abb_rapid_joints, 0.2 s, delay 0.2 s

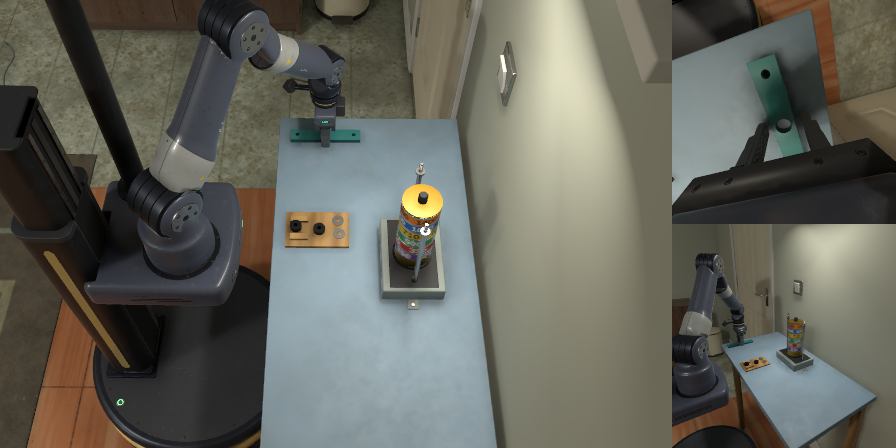R joints -48 42 91 0 46 47, 359 332 15, 0 0 -100, -1 100 0, 48. Torso joints 428. Base. Camera 390 -737 1284, 0 54 -84, 100 1 1
MoveAbsJ [-48.0,42.3,91.3,0.0,46.3,47.2], vmax, fine, tool0;
g_MoveTo 47.9;
Set_torso [427.8];
Set_base [0.0,0.0,0.0];

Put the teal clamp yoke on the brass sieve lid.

MoveAbsJ [-48.0,42.1,91.3,0.0,46.5,47.3], vmax, fine, tool0;
g_MoveTo 21.9;
